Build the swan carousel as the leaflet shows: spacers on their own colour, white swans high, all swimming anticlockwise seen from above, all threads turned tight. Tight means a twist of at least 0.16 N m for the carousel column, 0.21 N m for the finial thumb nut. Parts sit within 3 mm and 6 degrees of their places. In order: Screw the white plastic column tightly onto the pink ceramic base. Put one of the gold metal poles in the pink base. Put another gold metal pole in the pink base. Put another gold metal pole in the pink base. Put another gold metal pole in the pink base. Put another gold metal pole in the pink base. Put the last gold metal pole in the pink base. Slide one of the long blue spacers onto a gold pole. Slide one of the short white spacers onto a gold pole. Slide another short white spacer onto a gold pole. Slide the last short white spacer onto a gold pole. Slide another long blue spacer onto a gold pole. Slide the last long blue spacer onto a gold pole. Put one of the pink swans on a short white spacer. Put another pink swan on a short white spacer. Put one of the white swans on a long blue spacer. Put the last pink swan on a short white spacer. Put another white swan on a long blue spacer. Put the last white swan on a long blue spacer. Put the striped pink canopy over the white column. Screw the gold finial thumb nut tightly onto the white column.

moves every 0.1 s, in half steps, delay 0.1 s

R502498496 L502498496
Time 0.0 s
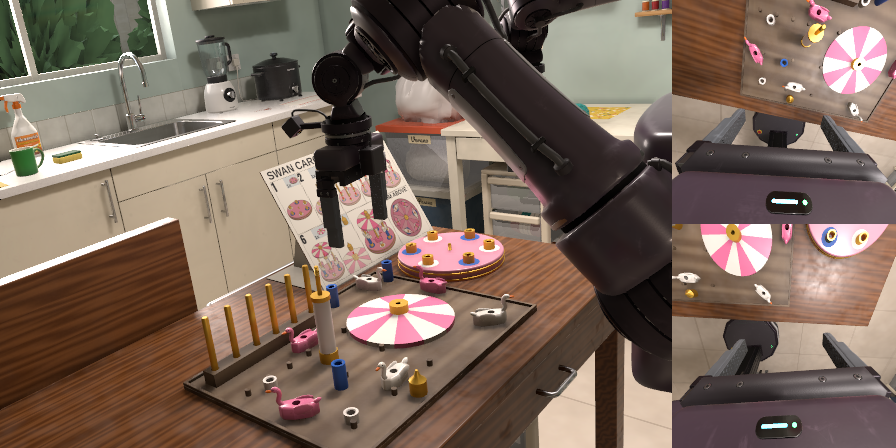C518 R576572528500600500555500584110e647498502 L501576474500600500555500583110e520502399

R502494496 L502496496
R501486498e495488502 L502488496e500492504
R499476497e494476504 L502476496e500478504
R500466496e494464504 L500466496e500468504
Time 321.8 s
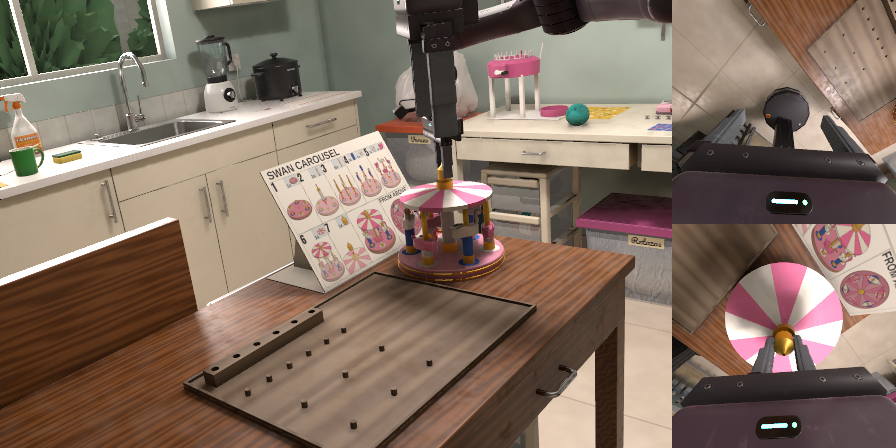C518 R551594605500600500489500599027e602510554 L523529410500600500499500600110e569453349

R501502492500606500500e490500498
R501502492500606500500e493504495
R501502492500608500500e493504497
R500502494500606500500e489504495
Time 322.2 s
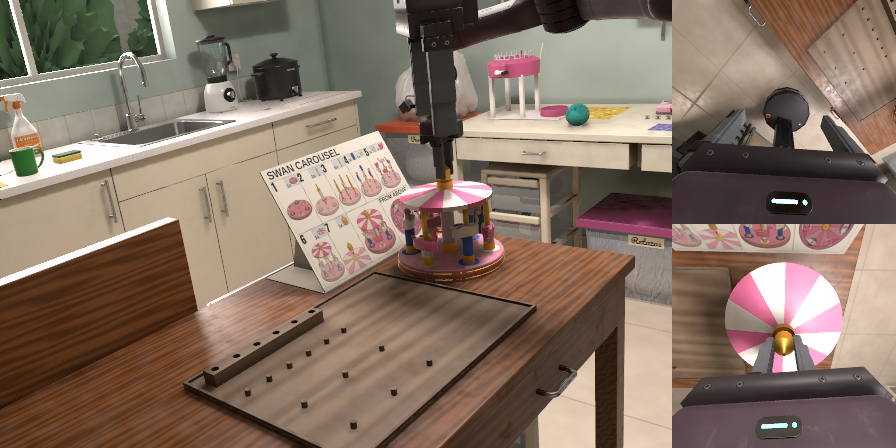C518 R551595605500600500566500575027e603509554 L523529410500600500499500600110e568453349

R500502494500604500500
R499502493500596500500
R500502494500580500500
R500502494500546500500
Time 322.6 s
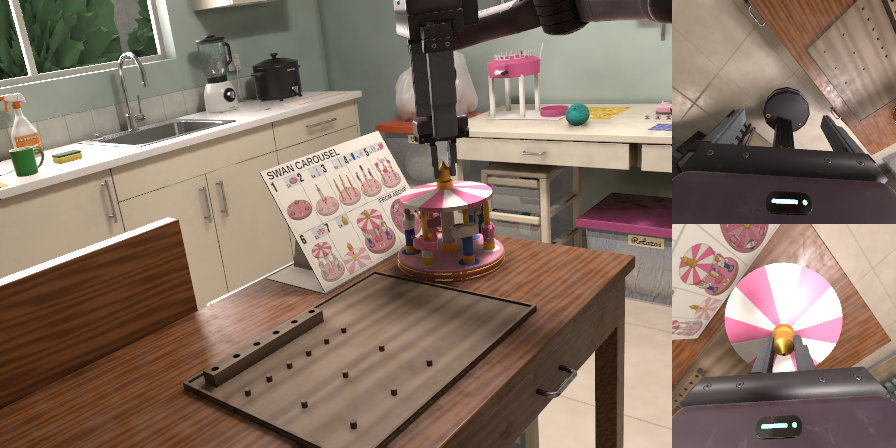C518 R550595605500600500600500505027e602510554 L523529410500600500499500600110e568453349

hold
hold
R502498496500500500500
hold
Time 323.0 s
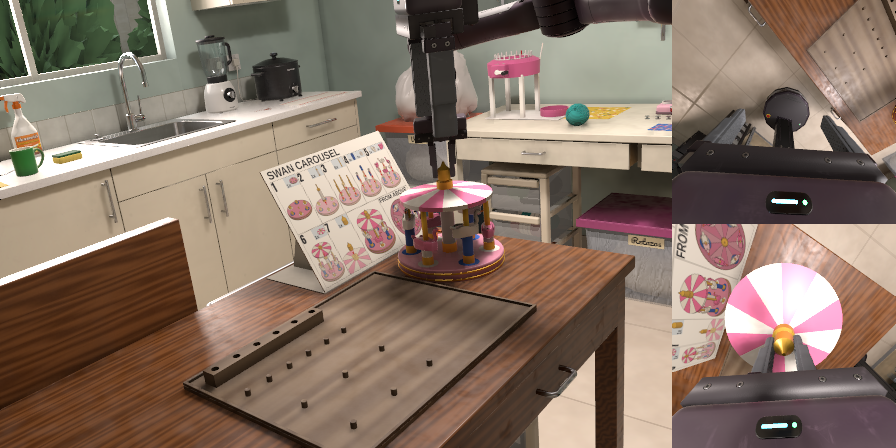C518 R550595605500600500599500485027e602510554 L523529410500600500499500600110e569453349

hold
hold
R503498497500500500500
hold
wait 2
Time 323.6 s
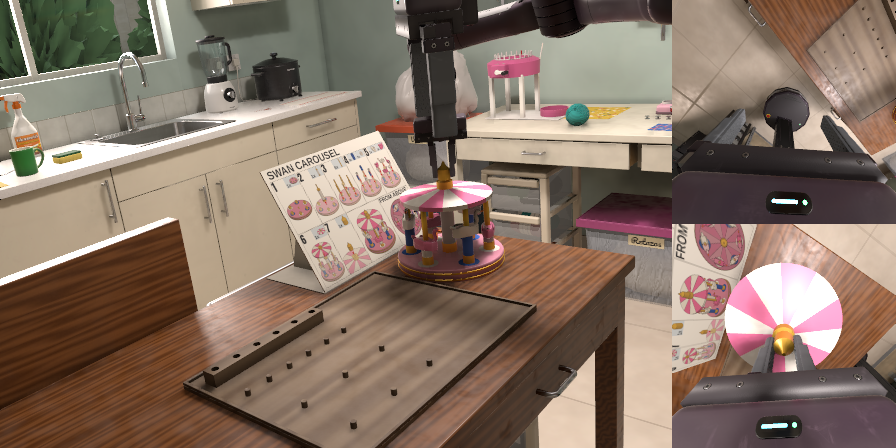C518 R550595605500600500599500484027e602511554 L523529410500600500499500600110e569453349

R502498496500500500512
hold
hold
hold
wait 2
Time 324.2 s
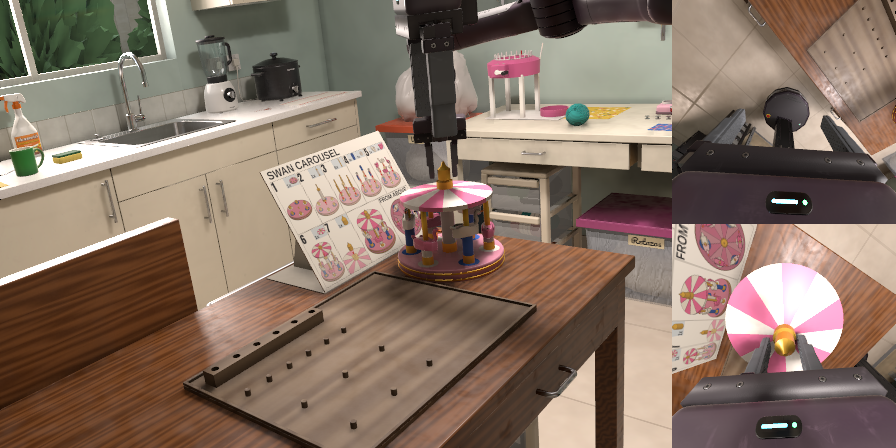C518 R550595605500600500599500484039e601511554 L523529410500600500499500600110e569453349

hold
hold
hold
hold
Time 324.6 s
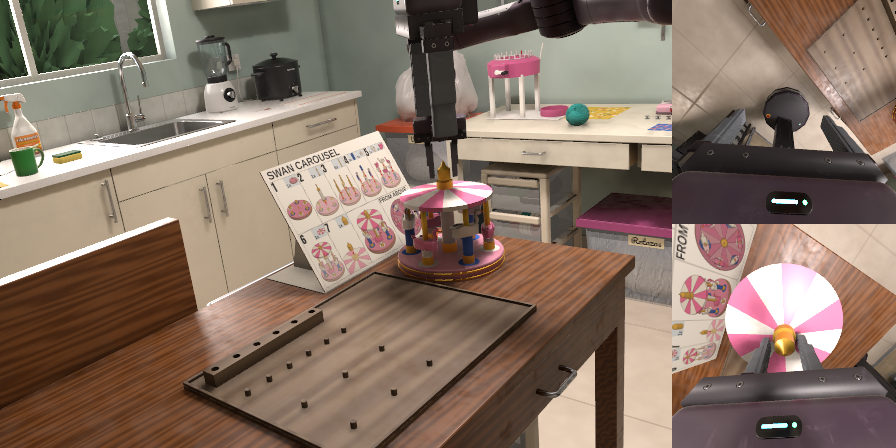C518 R550595605500600500599500484039e601511554 L523529410500600500499500600110e569453349

R504498495500492500500
R503500493500460500500
R503500493502426501500
R502498494502406501500
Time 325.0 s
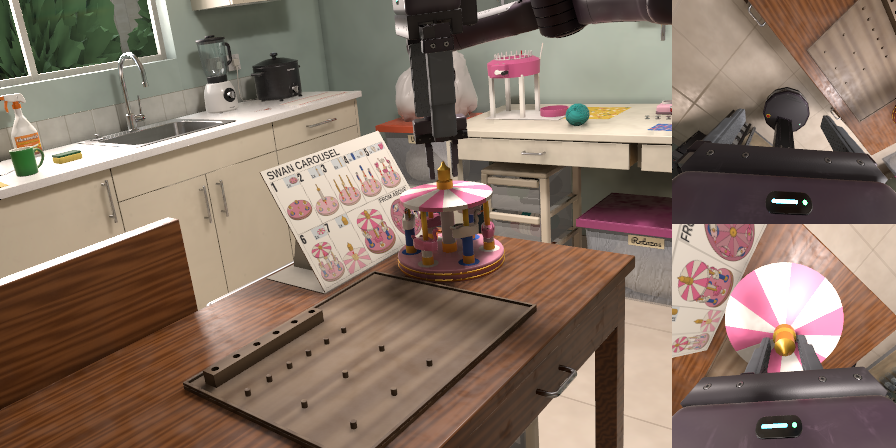C518 R550595605500600500600500506039e602510554 L523529410500600500499500600110e569453349

R503498497500398500500
R504498495500394500500
R504498495500394500500
R503496497500392500500e490486493
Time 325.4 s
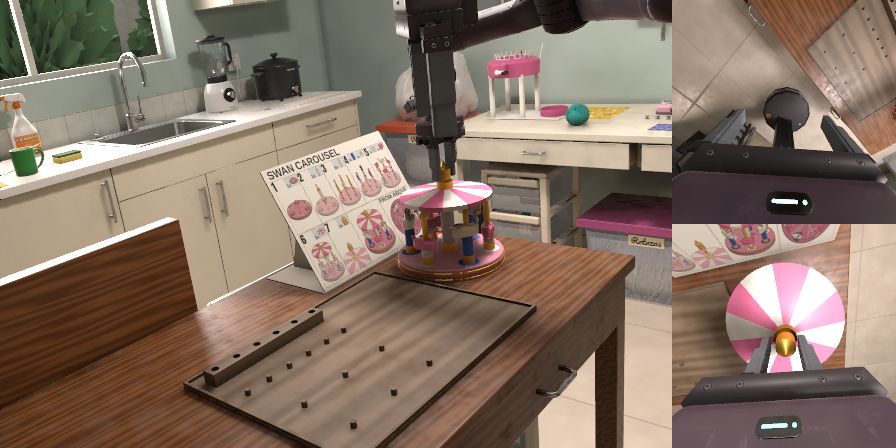C518 R550595604500600500566500575039e603509555 L523529410500600500499500600110e569453349

R502496496500392500500
R502496496500394500500
R503498497503394499500
R504498495502394501500
